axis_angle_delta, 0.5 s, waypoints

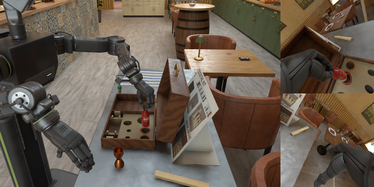R 574 -395 256, 0 0 -100, 100 0 0, 81, tips 13 -10 103, 18 89 104, 3 90 105, -11 90 102, -24 88 86. L 608 79 165, 4 -1 -100, -97 26 -4, 11, tips 13 -26 104, 20 -49 105, 4 -50 105, -8 -35 47, -18 -35 43. Base. Camera 909 -787 694, -31 84 -45, 94 35 -1

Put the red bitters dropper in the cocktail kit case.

right position: 0.0 0.0 0.0; rotation: -0.60 -0.80 -0.02 0.1
left position: 0.0 -0.1 -2.7; rotation: 0.18 0.98 0.00 1.1; gripper: 0.0; thumb: 0.2 -2.0 -0.7; index: -0.2 1.1 -0.4; middle: 0.0 0.8 -0.4; ring: 0.0 0.0 0.0; little: 0.0 0.0 0.0
